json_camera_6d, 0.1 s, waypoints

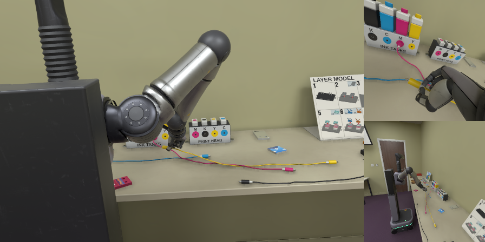R -44 115 1119, -36 83 42, 49 -22 84, 0, tips 14 31 90, 16 43 91, 6 37 54, -9 35 49. Base. Camera 490, -6 -96 -29
{"arm": {"position": [-0.044, 0.115, 1.119], "rotation": [-0.794, -0.512, 0.328, 0.490, -0.217, 0.844], "gripper": 0.000, "thumb": [0.014, 0.031, 0.090], "index": [0.016, 0.043, 0.091], "middle": [0.006, 0.037, 0.054], "ring": [-0.009, 0.035, 0.049]}, "base": [0.000, 0.000, 0.000]}

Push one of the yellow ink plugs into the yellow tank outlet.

{"arm": {"position": [-0.061, 0.100, 1.148], "rotation": [-0.549, -0.589, 0.593, 0.783, -0.113, 0.612], "gripper": 0.000, "thumb": [0.018, 0.048, 0.079], "index": [0.020, 0.027, 0.079], "middle": [0.006, 0.038, 0.053], "ring": [-0.009, 0.036, 0.047]}, "base": [0.000, 0.001, 0.000]}
